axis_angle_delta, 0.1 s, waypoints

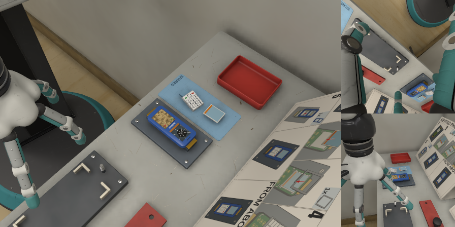R 482 -6 163, 0 0 -100, -1 100 0, 155, tips 0 -86 147, 113 -36 129, 50 69 147, -50 69 147, -113 -36 129. Camera 821 29 658, -41 32 -85, 59 81 2

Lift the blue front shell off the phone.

position: 1.3 5.2 -1.0; rotation: 0.25 -0.44 -0.87 0.3; gripper: 13.1; thumb: 0.0 1.1 0.0; index: 0.0 0.0 0.0; middle: -0.8 -1.1 0.0; ring: 0.8 -1.1 0.0; little: -0.1 0.0 0.0
